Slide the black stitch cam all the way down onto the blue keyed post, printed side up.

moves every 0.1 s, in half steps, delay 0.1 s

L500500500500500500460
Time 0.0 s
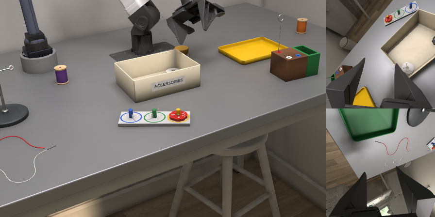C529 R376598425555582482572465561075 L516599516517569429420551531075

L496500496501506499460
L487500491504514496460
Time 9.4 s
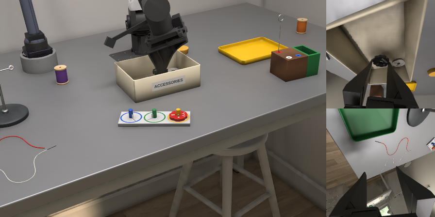C529 R376598425555582482571465561075 L496611506533594504501495600039

L485450478505540510500
L483472474506544511500
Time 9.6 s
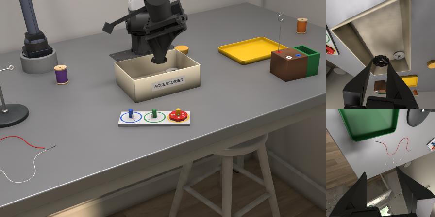C529 R376598425555582482571465561075 L496605504531595502511494599039

L483490471506548511500
L485496469506548511500
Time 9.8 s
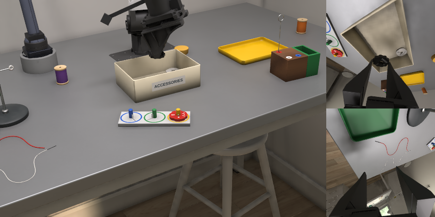C529 R376598425555582482571465561075 L495603502529596500521494598039

L486498468503548511500
L487498467502548510500
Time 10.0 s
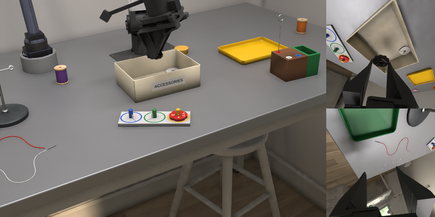C529 R376598425555582482571465561075 L493603500526597498534493594039

L487498467500548508500
L487500464500548508500
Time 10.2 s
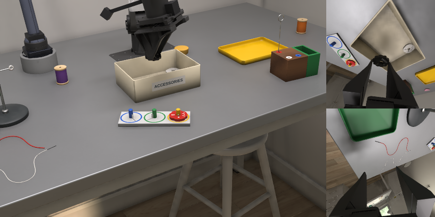C529 R376598425555582482571465561075 L492603497522597496547493588039

L489500462499548507500
L489500462499550507500
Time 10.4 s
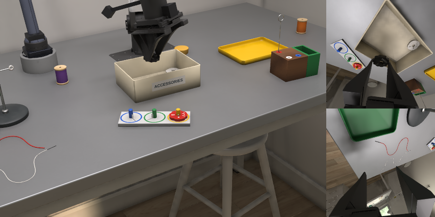C529 R376598425555582482571465561075 L491603494518598492562495578039

L490500464496550507500
L491502462496550507500
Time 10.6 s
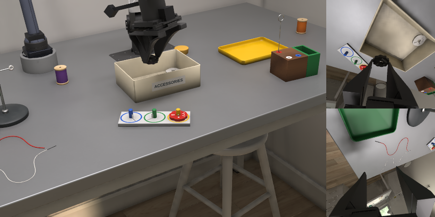C529 R376598425555582482571465561075 L490603492516598490570496571039

L493502461497548506500
L491504459496548504500
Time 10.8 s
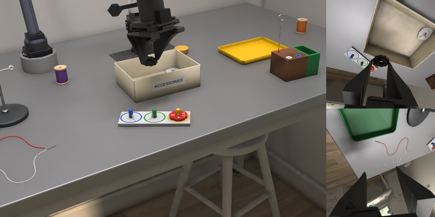C529 R376598425555582482571465561075 L490603489512598487580498560039

L493504458493548505500
L491504459493550505500
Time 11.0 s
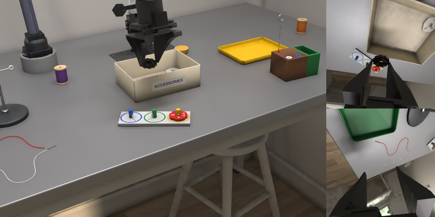C529 R376598425555582482571465561075 L489603485508599485589500545039

L493504458493550505500
L491504456494548503500
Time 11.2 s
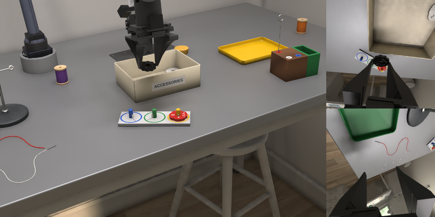C529 R376598425555582482572465561075 L488603482504598482595502532039

L491506456493548502500
L493506455490548502500
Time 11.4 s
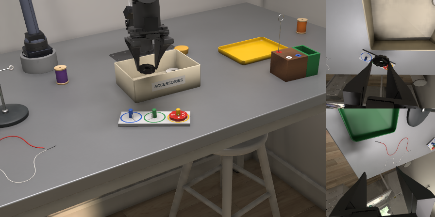C529 R376598425555582482571465561075 L488604479501598481598503521039

L493506455490548502500
L491506454490548502500
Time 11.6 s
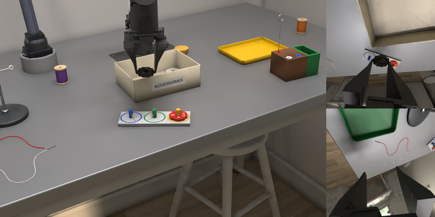C529 R376598425555582482571465561075 L487604475497598478600504504039

L488510451489548500500
L485518451489544500500
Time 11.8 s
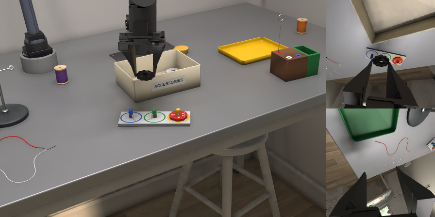C529 R376598425555582482572465561075 L487605472494597477600504493039

L478534453492536500500
L471548457494524500500
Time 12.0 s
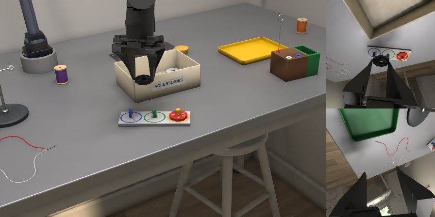C529 R376598425555582482571465561075 L486606468491596475598504480039

L470552467497514500500
L475546477
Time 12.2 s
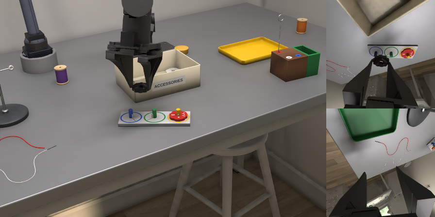C529 R376598425555582482571465561075 L483611464489596474596503471039

L484532488
hold
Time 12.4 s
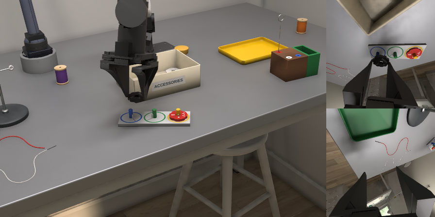C529 R376598425555582482572465561075 L481614462489596473595503470039

hold
L496506502
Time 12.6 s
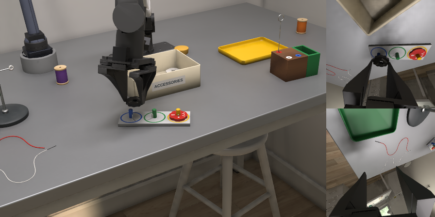C529 R376598425555582482572465561075 L481615462488596473595503469039

L494506500500500500500
L491506497497500497500
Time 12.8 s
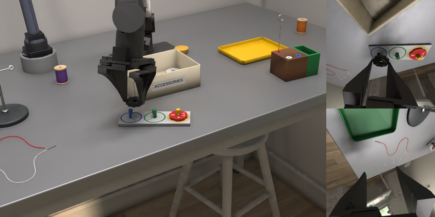C529 R376598425555582482571465561075 L481615462488596473595503469039

L488504495493498496500
L487502491493498496500
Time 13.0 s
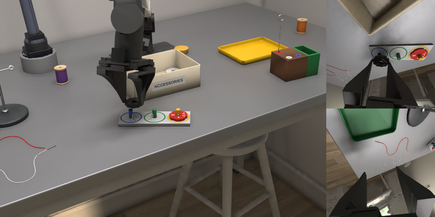C529 R376598425555582482571465561075 L480616461490595472595501469039

L488500489
L493502493
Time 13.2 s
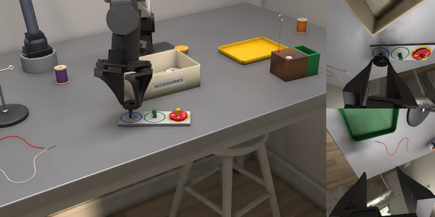C529 R376598425555582482572465561075 L479616460490595470595500470039

L496506502
L497506503501500499500
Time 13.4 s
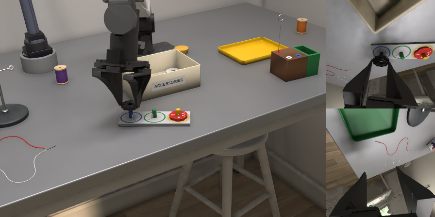C529 R376598425555582482571465561075 L478616460490595470595500470039

L497504503501500499500
hold
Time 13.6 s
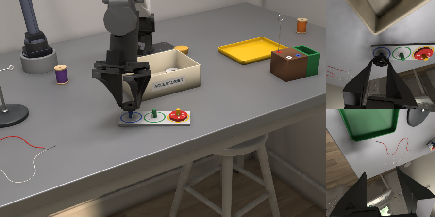C529 R376598425555582482571465561075 L478617461491595470595500470039

hold
L501502501
L504504501
L501510501
L500512500
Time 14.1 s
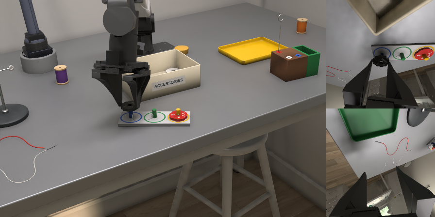C529 R376598425555582482571465561075 L479617461491595470595500470039

L501510496499500499500
L504506490
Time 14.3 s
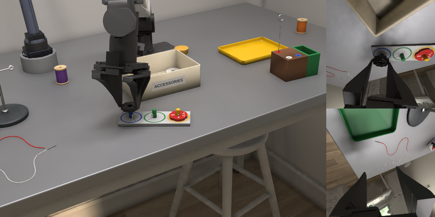C529 R376598425555582482571465561075 L478618461491595470595500470039

L502506489
L500508489
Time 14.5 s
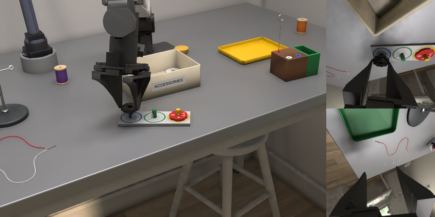C529 R376598425555582482572465561075 L479618460491595469595499470039

L503510497
L501512501
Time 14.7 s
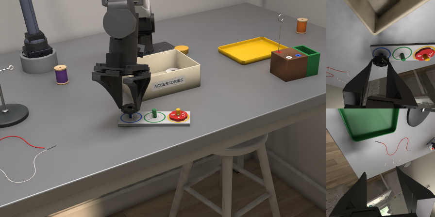C529 R376598425555582482571465561075 L479618460491595470595499470039

L500514503
hold
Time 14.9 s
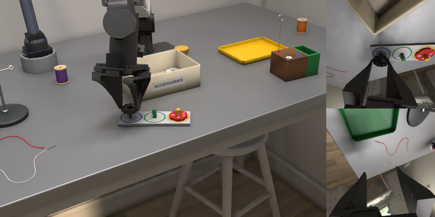C529 R376598425555582482572465561075 L479618460491595469595499470039

hold
hold
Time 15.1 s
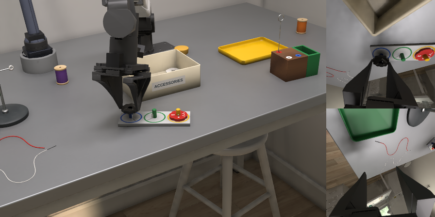C529 R376598425555582482572465561075 L479618460491595469595499470039

L500510506503500500500
L500508508504500501500
L502506507503500500500
hold
L502510504
L502514504
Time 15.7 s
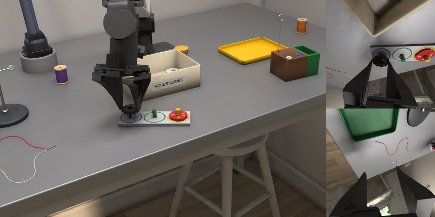C529 R376598425555582482571465561075 L479618460491595469595499470039

hold
hold
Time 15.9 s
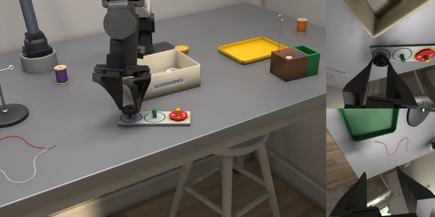C529 R376598425555582482572465561075 L479619460491595469595499470039

hold
L500514503
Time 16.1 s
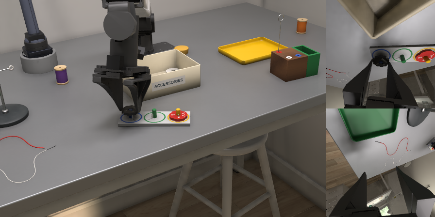C529 R376598425555582482571465561075 L479619460491595469595499470039

L502522504
L503526503
